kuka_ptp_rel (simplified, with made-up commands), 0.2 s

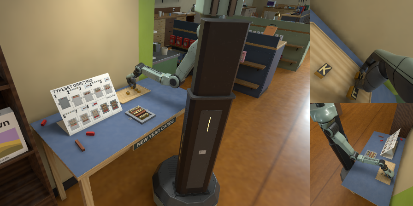R joints -47 20 77 -15 -59 5, 552 445 29, 17 -13 -98, 74 67 4, 13, tips 20 32 149, 21 76 150, 8 53 89, -14 49 80. Torso joints 721. Base. Camera -1082 460 835, 85 -12 -51, -11 -99 4

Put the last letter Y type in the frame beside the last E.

PTP_REL {A1 0.00, A2 -0.03, A3 0.06, A4 0.00, A5 -0.02, A6 0.00}
GRIP(12.1)
SET_index({index_x 1.2, index_y -2.1, index_z 0.2})
